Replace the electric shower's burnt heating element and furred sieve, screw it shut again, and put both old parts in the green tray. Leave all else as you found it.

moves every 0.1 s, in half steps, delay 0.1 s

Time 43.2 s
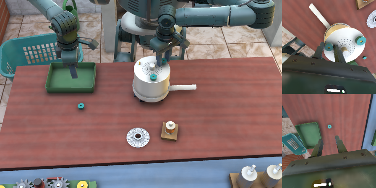C552 R444708441500600500510500400041e398650500 L526721468500600500411500454033e600659462

L500500500500618500500e501518496
L500500500500618500500
L500500500500618500500
L500500500500616500500e497516497
L500500500500602498485
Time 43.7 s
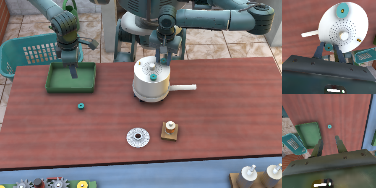C552 R444708441500600500510500400041e398650500 L526721468500600500416499554033e600664461

L500500500500524500500
L500500500500440500500e499488502
L498500500500392500500
L498500500500384500500
L498500500500382500493e499480504
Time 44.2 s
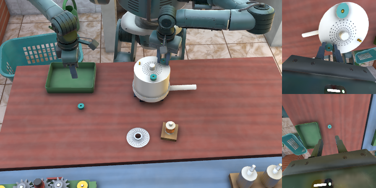C552 R444708441500600500510500400041e398650500 L526721467500600500401500516024e600662461

L498500500500382500504
L498500500500382500500
L498500500498384500500e497480505
L498500500498382500500
L498502500498384500500e497476507
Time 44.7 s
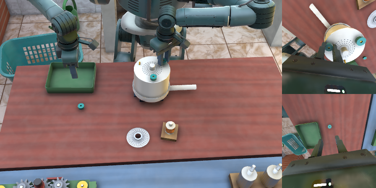C552 R444708441500600500510500400041e398650500 L526721468500600500437500422023e600657462

L498502500498384500500
L498502500498382500500
L498502500498382500500e496476507
L498502500498382500500
L500502500498384500500
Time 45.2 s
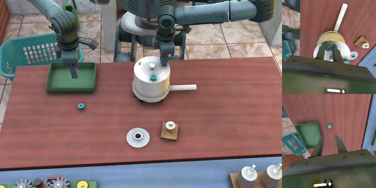C552 R444708441500600500510500400041e398650500 L526721468500600501526500403023e599652464

L500502500498384500500e494474510
L500502500498382500500
L500502500498382500500
L500502500498384500500e491470512
L500502500498384500500
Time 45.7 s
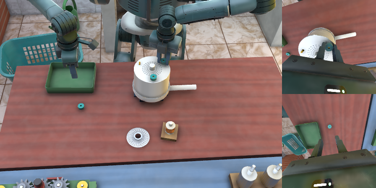C552 R444708441500600500510500400041e398650500 L526721468500600501597500474023e598646466

L500502500498384500500
L502502500498382500500
L502502500498382500500e485468516
L502502500500390500500
L502502500500430500500
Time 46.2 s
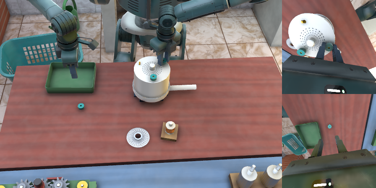C552 R444708441500600500510500400041e398650500 L526721468500600500565500576023e595637470

hold
hold
hold
L500500500500500500500
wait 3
L502502500500548500510
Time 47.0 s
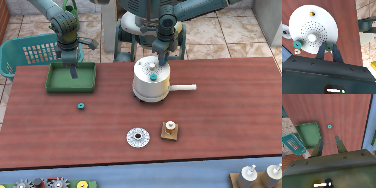C552 R444708441500600500510500400041e398650500 L526721468500600500554500584023e594636471

L502502500500594498500
L502502500500616498500
L500500500500618500500
L498500500500616500500e509526488
L498500500500616500500
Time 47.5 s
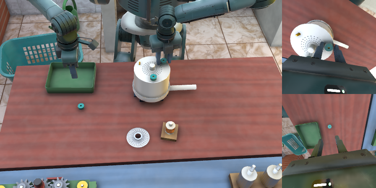C552 R444708441500600500510500400041e398650500 L526721468500600500600500506033e597643467

L500500500502618500500
L500500500502616500500
L500500500500616500500e504522493
L500500500500618500500
L500500500500618500500
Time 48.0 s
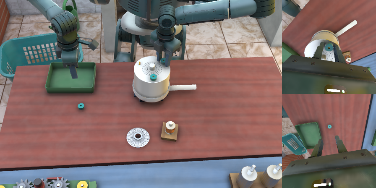C552 R444708441500600500510500400041e398650500 L526721468500600500555500416033e599650465

L500500500500618500500e504522493
L500502500500616500500
L498500500502616500500
L500500500502616500500e501518494
L500500500500616500500
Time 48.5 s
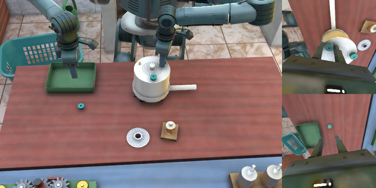C552 R444708441500600500510500400041e398650500 L526721468500600501455501411033e600656463

L500500500498616500500
L500500500500616500500
L500500500500616498500e501514496
L500500500500618498500
L498500500500616500500
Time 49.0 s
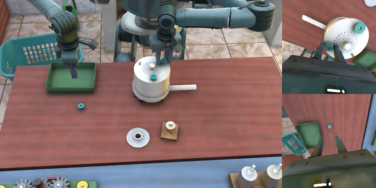C552 R444708441500600500510500400041e398650500 L526721468500600500400500494033e600660461

L500500500502618500500
L500500500500616500500e497516497
L500500500500602500485
L500500500500524500500
L500502500500440500500e499488502
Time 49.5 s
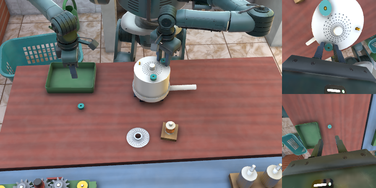C552 R444708441500600500510500400041e398650500 L526721468500600500429499570027e600664460

L499502502500394500500
L499502502500384500500
L499502502500382500493e499478504
L499502502500382500504
L499502502500382500500
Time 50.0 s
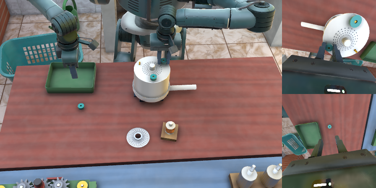C552 R444708441500600500510500400041e398650500 L526721467500600500403500475023e600659462

L499502502500380500500
L499502502500382500500e497478505
L498502500500382500500
L498502500500382500500
L498502500500384500500e496478507
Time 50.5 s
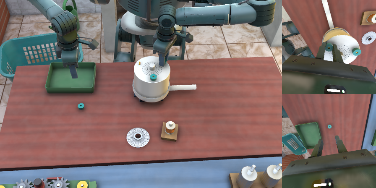C552 R444708441500600500510500400041e398650500 L526721468500600500474500403023e599655463

L498502500498384500500
L498502500498382500500
L498502500498382500500e496476507
L498502500498382500500
L500502500498382500500
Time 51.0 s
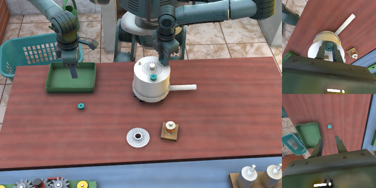C552 R444708441500600500510500400041e398650500 L526721468500600501562500422023e599650464

L500502498498382500500e492472510
L500504498498380500500
L500504498498382500500
L500504498498384500500e489470513
L501504498498384500500
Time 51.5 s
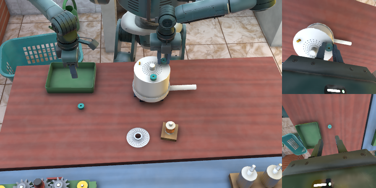C552 R444708442500600500510500400041e398650500 L526721468500600501597500525023e597642468

L502504500498382499500
L502504500498388499500
L502504500500428500500
hold
hold
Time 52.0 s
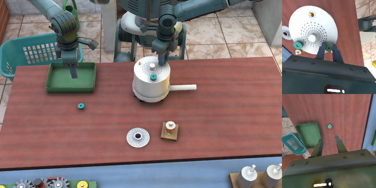C552 R444708442500600500510500400041e398650500 L526721468499600500555500584023e595637470

L502504500500500498500
hold
hold
L500500500500500500500
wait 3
L502502500500548500510
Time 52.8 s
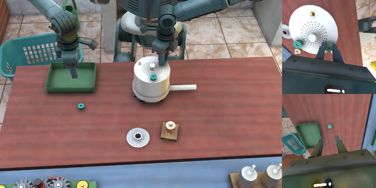C552 R444708441500600500510500400041e398650500 L526721468500600500554500584023e594637470

L502504500500594500500
L502504500500616500500
L500502500500618500500
L498500500500618498500e506524488
L500500500500618498500
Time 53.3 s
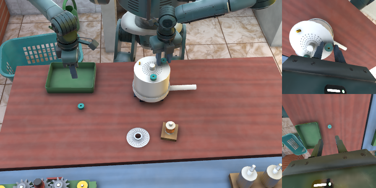C552 R444708441500600500510500400041e398650500 L526721468500600500597500526033e597643467

L498498500500618500500
L500500500502616500500
L500500500502618500500e504522491
L500500500500616500500
L500500500500616500500
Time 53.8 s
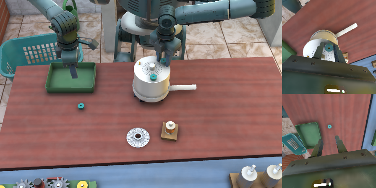C552 R444708441500600500510500400041e398650500 L526721468500600500570500429033e598650465

L500500500500616500500
L500500498500618500500e503516495
L500500500500616500500
L500500500500616500500
L500500500500618500500
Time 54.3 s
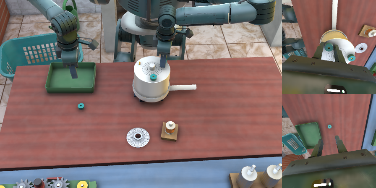C552 R444708441500600500510500400041e398650500 L526721468500600500465500406033e600656463

L500500500500618498500
L498500500500616498500e499514494
L498502500500618498500
L500500500502616500500
L500500502502616500500e503514497
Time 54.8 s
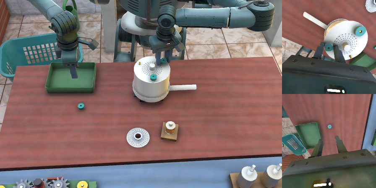C552 R444708441500600500510500400041e398650500 L526721468500600500401500484033e600662461

L500500500500600500485
L500500500500528500500
L500500500500444500500
L498500500500398500500
L498500500500386500500e499480504
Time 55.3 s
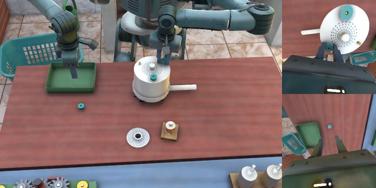C552 R444708441500600500510500400041e398650500 L526721468500600500401500517025e600662461

L498500500500386502491
L498500500500386500500
L498500500500388500500e497480505
L498500500499388502500
L498500500498388500500
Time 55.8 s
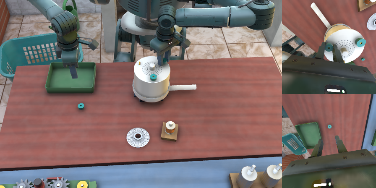C552 R444708441500600500510500400041e398650500 L526721468500600500440501420025e600657462

L498502500498388500500e497480505
L498502500499388502500
L500502500498388500500
L500502500498388500500e496476507
L500502500498388500500
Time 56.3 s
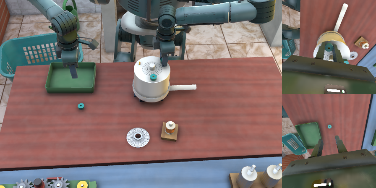C552 R444708441500600500510500400041e398650500 L526721468500600500527500404025e599653463

L500502500498386500500
L500502500500388500500e494476510
L500502500500390500500
L500502500498388500500
L500502500498388500500
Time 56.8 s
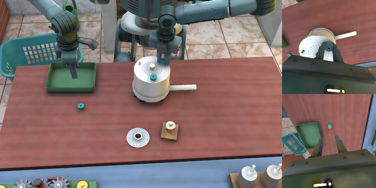C552 R444708442500600500510500400041e398650500 L526721468500600500598500480025e598646466

L500502500500388500500e489470513
L500502500500388500500
L500502500500386500500
L502502500500388500500
L502502500498394500500
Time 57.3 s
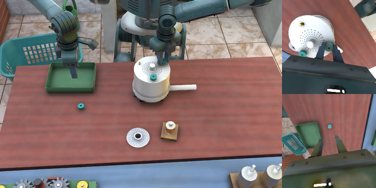C552 R444708441500600500510500400041e398650500 L526721468500600500570500572025e595639469

L500498500500432500500
L500494500500472500500
hold
L500496500
hold
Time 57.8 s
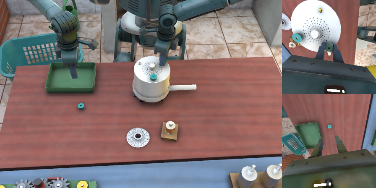C552 R444708441500600500510500400041e398650500 L526720468500600500536500593025e595636471

hold
R519502502 L505476497
R544502504 L514454491500502500500
R572502508 L541452474500514498500
R590504508500502500500 L566468456500528498500
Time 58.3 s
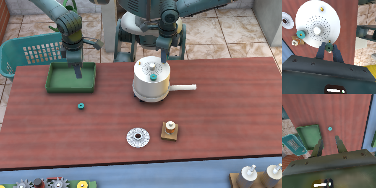C552 R450708442500600500510500400041e400649498 L528714466500600500537500593025e597635473

R598506508 L586490445500536500500e578532525
R602506507500502500500 L593512440500540500500
R601504510 L589532442500540498500
R601506510500502500500 L584550446500540498500
R601504510 L582560446500540498500
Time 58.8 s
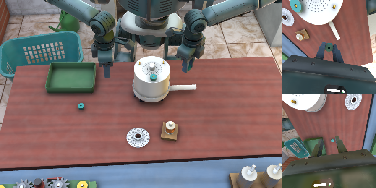C552 R476710444500600500508500400041e413645487 L550716452500600500565500576025e616644479

R600504508500502498500e576486466 L580564449500540500500
R600504508500502498500 L579566449500538500500
R600504508500502500500 L577566449500538498500e533556511
R598504508500502500500 L579566449500540498500
R590504508 L579564449500540500500
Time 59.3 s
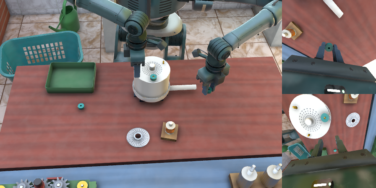C552 R504711446499600500506501400041e438642476 L572735437500600501589500546025e628661482

R571504506500502498500 L579564449500540500500
R548502505 L577564449498540500500
R523502503 L577566449500540500500e508544500
L575566450500538498500
L559562462500530498500
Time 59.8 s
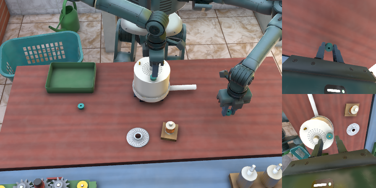C552 R516712447500600500505500400041e448642474 L593752424500600501599500512025e631672482

L537554475498520500500
L516544488
L503530495
L498514499
L500504500500500500516
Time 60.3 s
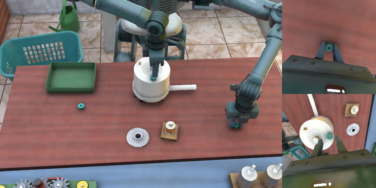C552 R516711447500600500505500400041e447642474 L598761420500600500600500504025e630676480

hold
hold
hold
hold
hold
R500514498500494500500
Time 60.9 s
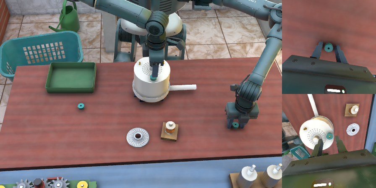C552 R516712447500600500505500400041e447642474 L598762421500600500600500504041e630676480

R500530498500490500500
R498542500500490500500
R500542500 L500496500
R500532500 L498478500
R500520500500500500477 L498456500500502500500
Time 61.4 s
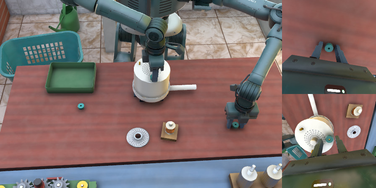C552 R516720447500600500511500401041e448646472 L598761421500600500600500504041e630676481

R498510500 L492434502500510500500
R500504500500492500500 L485424506500520500500
R500500500500454500500 L478424509500528500500
R500500502500412500500 L474428512500534500500
R500500502500388500500 L474430510502536500500e499470506
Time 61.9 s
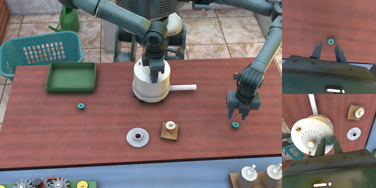C552 R515721446500600500532500405025e447649471 L594744422500600500599500488041e632670484

R500500502502384500491 L472430511502538500500
R500500502502384500500 L470430511502538500500
R500500500502384500500 L472430513500538500500
R500500500502384500500 L472430513500536500500
R502500500502384500500 L472430513500536500500
